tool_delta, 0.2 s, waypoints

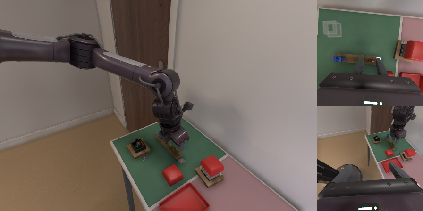R -51 309 89, -17 65 74, 95 -10 31, 110. L 82 467 421, 27 95 18, 55 0 -84, 35. Camera 529, 1 56 83, 100 -2 0

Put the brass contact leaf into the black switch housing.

R500500500500500500500 L500500501500500500500
